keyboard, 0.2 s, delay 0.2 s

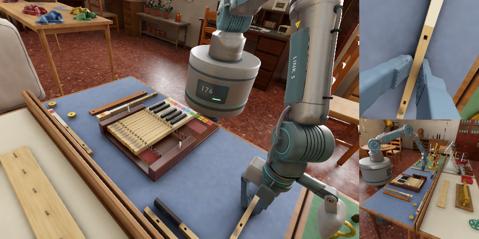R 248 463 243, 0 100 0, 75 0 -66, 13. Base. Camera 1196, 6 60 80, 100 -10 0

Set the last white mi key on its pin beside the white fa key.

> r4 x13
